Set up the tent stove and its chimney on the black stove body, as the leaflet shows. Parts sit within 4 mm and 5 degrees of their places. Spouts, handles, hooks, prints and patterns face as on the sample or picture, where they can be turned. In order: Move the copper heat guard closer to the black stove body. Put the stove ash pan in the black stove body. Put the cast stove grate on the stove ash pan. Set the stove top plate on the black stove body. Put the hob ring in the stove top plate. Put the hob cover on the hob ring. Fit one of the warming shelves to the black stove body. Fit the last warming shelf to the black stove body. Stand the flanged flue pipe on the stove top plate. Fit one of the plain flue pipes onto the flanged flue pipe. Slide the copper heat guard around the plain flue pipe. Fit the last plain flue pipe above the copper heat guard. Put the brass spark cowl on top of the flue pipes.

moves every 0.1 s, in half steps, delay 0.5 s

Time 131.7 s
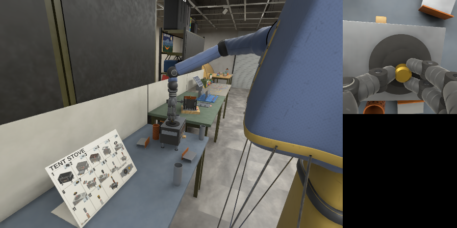C520 R510623558503599489473490404012t500484676i515519678m485517677e602485579

R502494498t500524489
hold
hold
hold
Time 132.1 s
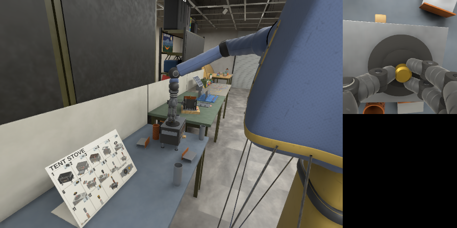C520 R510624558502599490473491404012t500484676i515519678m485517677e602486579

hold
hold
R500496496t500513494i500486495m500490496
Rt500501500i500499500m500499500
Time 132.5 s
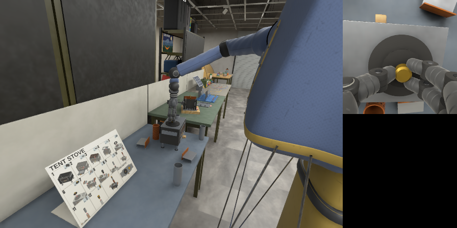C520 R510624558502599490473490404012t500484676i515519678m485518677e603486580

Rt500499500i500501500m500501500
Rt500498500i500503500m500503500
Rt500497499i500503499m500503499
Rt500492500i500506499m500507500
Rt500489500i500508499m500511500
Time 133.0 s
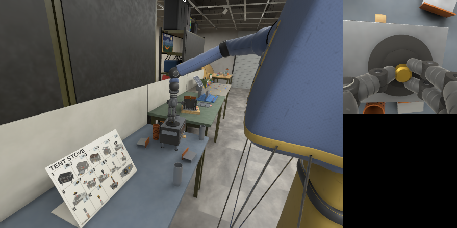C520 R510624558502599490473490404014t500483676i515520679m485518677e603486580

Ri500505500m500507501
hold
hold
Rm500499500
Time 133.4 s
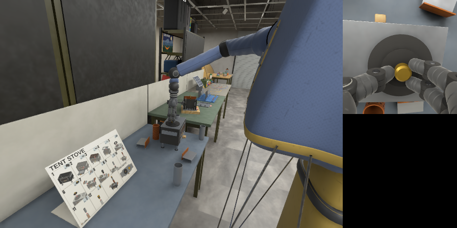C520 R510624558502599490473490404022t500479676i515524678m485522677e603486580

hold
R500490498
R500476498
R490462495
R470454492
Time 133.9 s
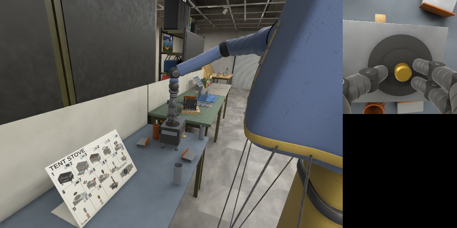C520 R510624558502599489473490404037t500470676i515529678m485529678e603486580

R441466488
R409496486e409502480
R395520485500508498500
R403530487502522498500
R423528489502538498500
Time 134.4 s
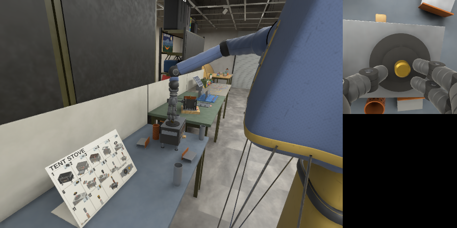C520 R508619558501599489473490404037t500470676i515529678m485529678e602483579

R444524492500552498500
R456520493500562498500
R460520493500564496500e463534483
R461520491500564496500e465534484
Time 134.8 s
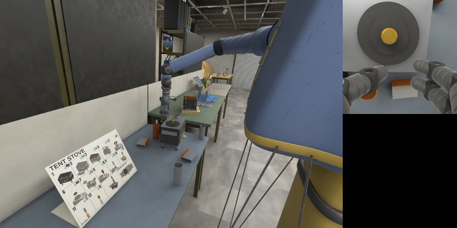C520 R490619556502599489469490405037t500470676i515529678m485529678e582486575

R462520493498564496500e469534484
R464522492498564496500
R466522494498564496500
R466528492498564494500
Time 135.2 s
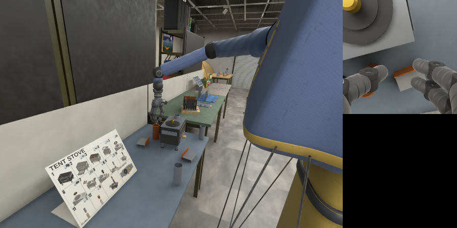C520 R477625555501599489436492424037t500470676i515529678m485529678e574492572

R466528496498564494500
R468534494498560496500e467544478
R470544494500554496500e470540476
R478548495500540498500
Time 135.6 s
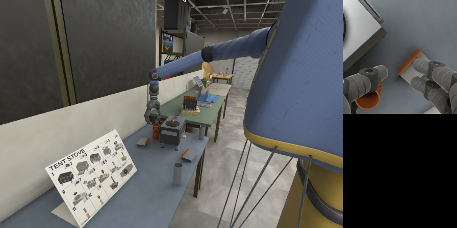C520 R469630554500599487408495461037t500470676i515529678m485529678e568499568

R488546495500520498500
R498532500
R500516498
R502502496502500502500
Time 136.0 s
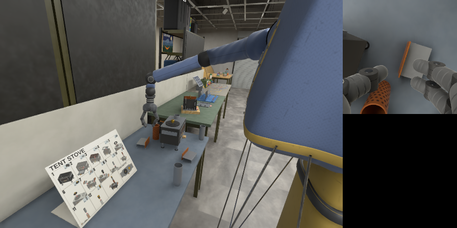C520 R462638553498599486400499505037t500470676i515529678m485529678e562507564

hold
hold
R500512498t500504500i500495500m500495500
R500532498
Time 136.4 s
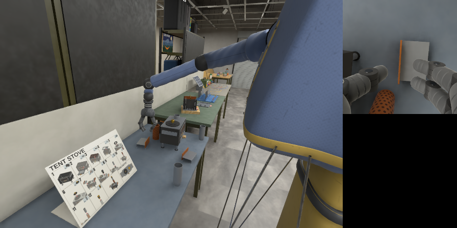C520 R460647553498599486402501518037t500470676i515529678m485529678e559513562

R502558498i500495500
R502570498498500500500t500504500i500496500m500496500
R502566498t500500501i500499500m500499500
R500550498t500506498i500495498m500495498e480534475
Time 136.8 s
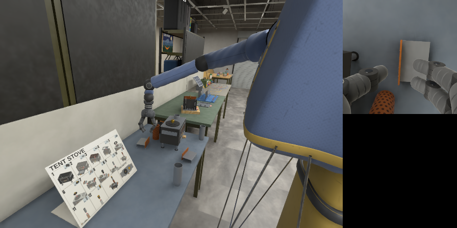C520 R460647553498599487402500518037t500470676i515529678m485528678e559513562

R502536498502500502500t500502500i500499500m500499500e483520483
R502526496t500506498i500495499m500495499e487518485
R502512498t500511496i500491497m500491497
Rt500498501i500501501m500501501
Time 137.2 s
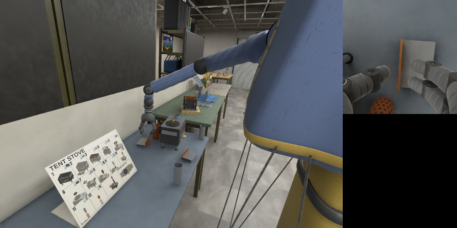C520 R460660553498599485402501518026t500475676i515523678m485523678e556522557

Rt500496502
hold
hold
Ri500501500
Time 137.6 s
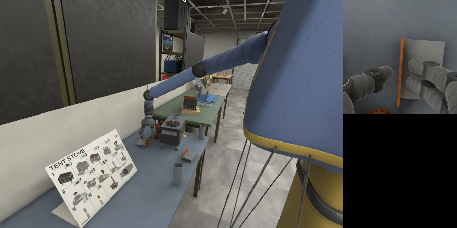C520 R459668553498599486402500518018t500479675i515520677m485520677e555524555

hold
R500496496
hold
hold
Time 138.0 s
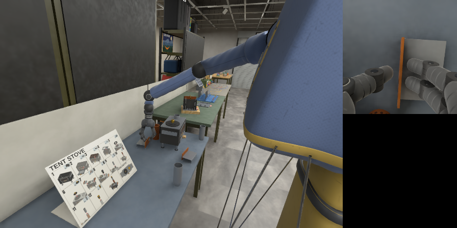C520 R460668553497599486402500518022t500477676i515521678m485521678e555524555

hold
Rt500504500i500495500m500495500
hold
Rt500504500i500495500m500495500
Rt500504500i500494500m500495500
Rt500504500i500495500m500495500
Rt500504500i500494500m500495500
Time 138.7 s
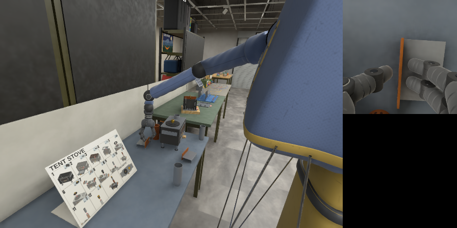C520 R459668553497599486402500518021t500478676i515521678m485521678e555524555

Rt500504501i500494500m500495500
Rt500504501i500494500m500495500
Rt500505500m500495500
R502496498t500505497i500496498m500496498
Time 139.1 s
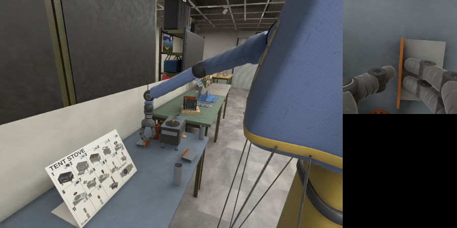C520 R459668553497599486402500518009t500483676i515514678m485514678e555524555

Rt500515492i500488494m500489494
Rt500523487i500481490m500482490
Rt500525486i500480490m500481490
Rt500525486
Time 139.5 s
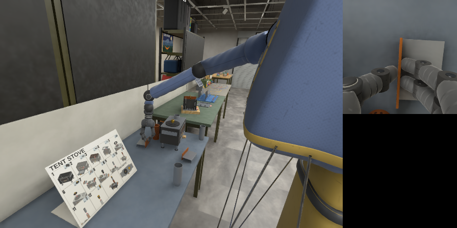C520 R459668553497599486402500518001t500487678i515510679m485510679e555524555

Rm500481491
hold
hold
R500480498
R500460498500498500500
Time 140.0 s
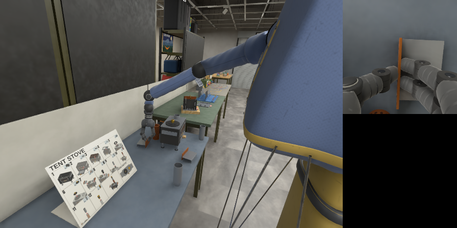C520 R460668553497599486402500518000t500488676i515508678m485509677e555524555

R502430500500490500500
R506408504500478500500
R511390515500470502500e510430527
R516384523500462502500
R524386536500458502500
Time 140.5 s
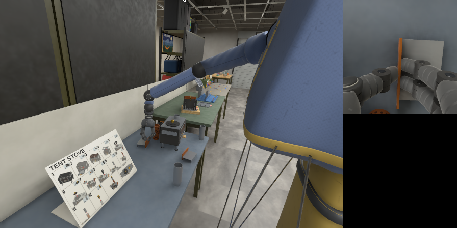C520 R459666553497599486402500518000t500489676i515509678m485509678e556522557

R529394542500456502500
R536404553498454502500
R540410561498452500500
R544418567498452500500e515444513
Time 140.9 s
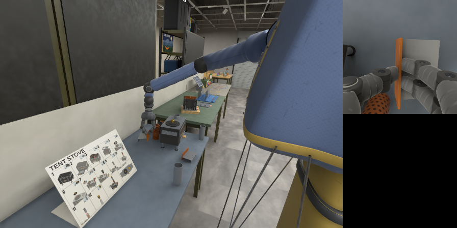C520 R461647555498599486400499502000t500489675i515509678m485509678e560509563

R547426571500452502500e517446515
R553436576500452502500e521454513
R557444580498452502500e519462511
R558454586498452500500e510466505
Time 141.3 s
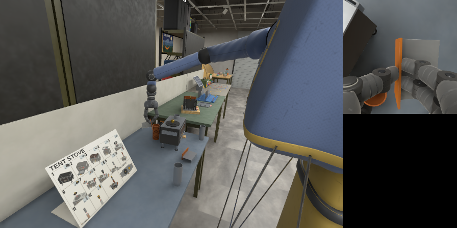C520 R467627565501599485405496470000t500489675i515509678m485509678e567495569

R560460590498454500500
R560468590498456500500
R562476590498458500500
R560482588500462500500
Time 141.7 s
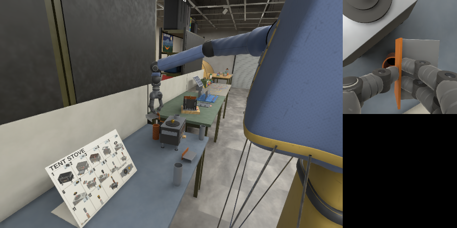C520 R478613581504599486421495439000t500489675i515509678m485509678e574484572

R557486582500466502500
R546490563500476500500e488498497
R531492542500484500500
R515494519
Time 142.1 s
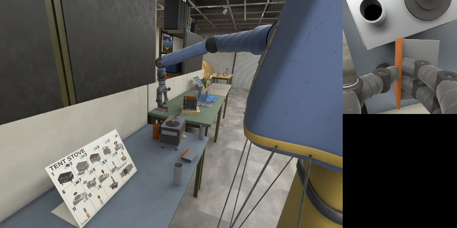C520 R490606600508599485445492417000t500489675i515509678m485509678e578478574

hold
Rt500523488i500479490
hold
hold
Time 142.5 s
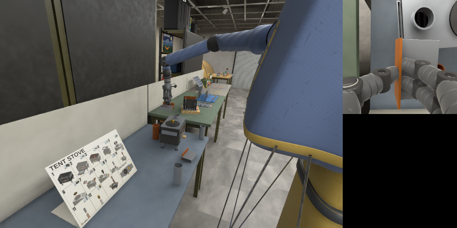C520 R501604616510598486464491407000t500489675i515509678m485509678e580476574

hold
hold
R502498494
hold
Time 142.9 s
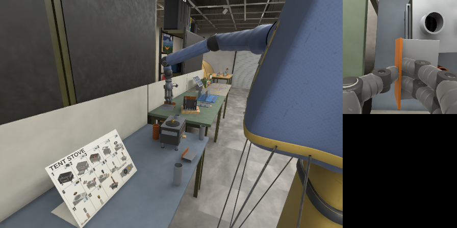C520 R502604618511599487465491407000t500489675i515509678m485509678e580476574

R502496496
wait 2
R518494499
R540492505500498500500
R571494513496496502500
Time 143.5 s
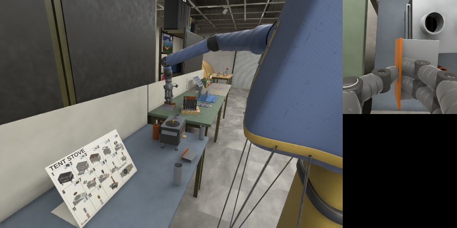C520 R502605617511599487465491407000t500489675i515509678m485509678e580477574

R591500520494496504500
R601524521494496504500
R591548514494496502500
R560568500494496502500e514536503
R525574488
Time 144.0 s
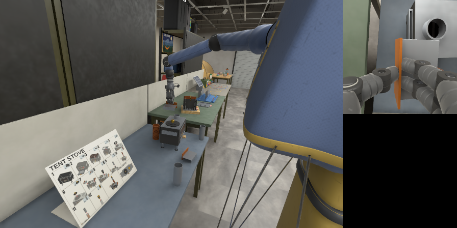C520 R510604619511598486467490406000t500489675i515509678m485509678e587476576

R503558482498498500500
R499540482
R499516488
hold
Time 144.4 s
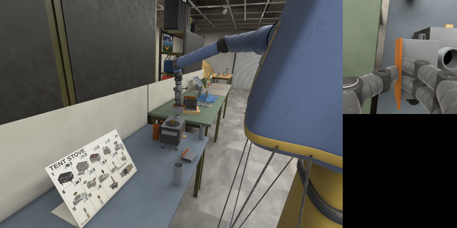C520 R527614622509598482470485406000t500489676i515509678m485509678e600480579

hold
hold
hold
hold
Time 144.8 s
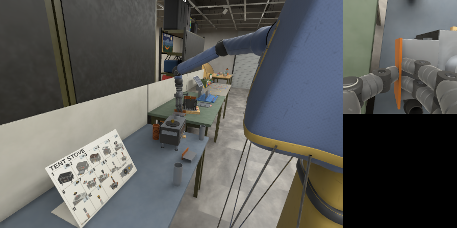C520 R527624619510598481471484406000t500489675i515509678m485509678e598485579

hold
R500494498
hold
hold
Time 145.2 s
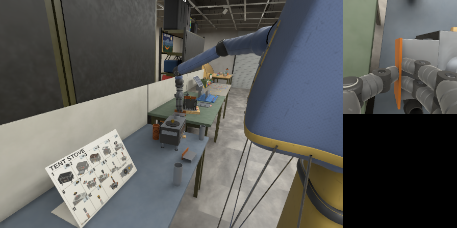C520 R528624619509598481470484406000t500489675i515509678m485509678e599485579

hold
R502496496
R502500494
R504502494500502500500
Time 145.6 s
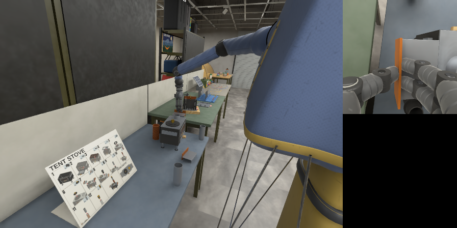C520 R527624620509598481470484406000t500489675i515509678m485509678e598485579

R504502496
R504502496
R502504496
R500506496
R500506496
R502506496
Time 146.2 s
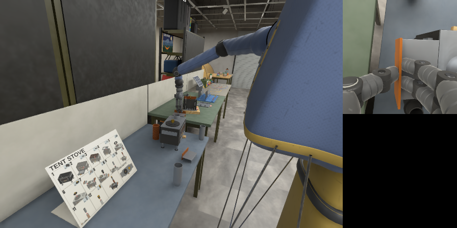C520 R528625619509598481470484406000t500489675i515509678m485509678e598485579

R502504498
R502504498
R500504498
R502504498
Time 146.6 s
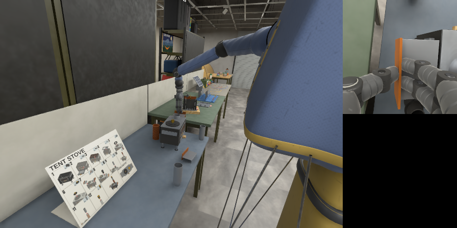C520 R528627619509598481470484406000t500489675i515509678m485509678e598486579

hold
Ri500479489m500480490
hold
hold
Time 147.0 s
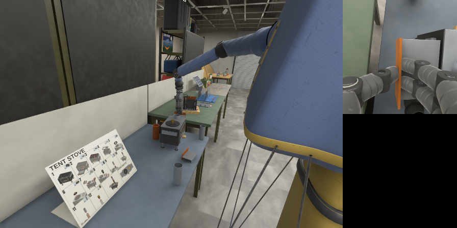C520 R528629619509598481470484406000t500489676i515508678m485509678e597488578

R502502496
R502510496504502500500
R500514496
R500512496504500500500
hold
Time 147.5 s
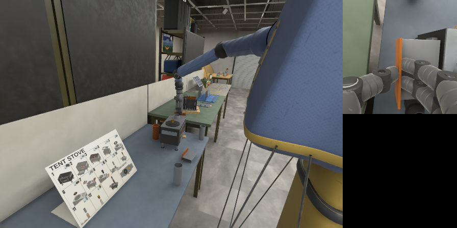C520 R527630619509598481470484406000t500489675i515509678m485509678e597488578

hold
hold
R502496496t500512495i500489495m500489495
Rt500500501i500499500m500499500
